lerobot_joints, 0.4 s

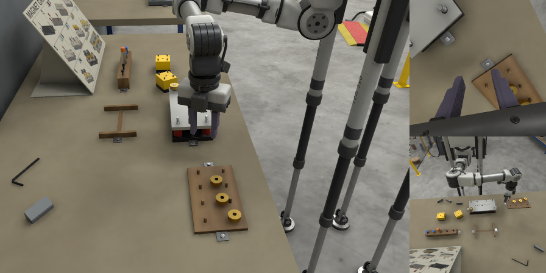R joints 12 99 -87 107 -80 90 29, 598 322 93, -1 0 -100, -91 42 0, 40. Torso joints 619. Base. Camera 688 1062 608, -10 -81 -58, -99 11 2
{"j1.pos": 12.0, "j2.pos": 99.3, "j3.pos": -87.0, "j4.pos": 106.5, "j5.pos": -79.9, "j6.pos": 90.2, "j7.pos": 29.4, "grip.pos": 37, "t1.pos": 619.2, "forward.pos": 0.0, "left.pos": 0.0, "turn_left.pos": 0.0}

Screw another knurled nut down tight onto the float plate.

{"j1.pos": -0.3, "j2.pos": 96.7, "j3.pos": -88.2, "j4.pos": 97.2, "j5.pos": -82.8, "j6.pos": 90.8, "j7.pos": -8.2, "grip.pos": 37, "t1.pos": 619.2, "forward.pos": -0.2, "left.pos": -0.2, "turn_left.pos": 0.0}
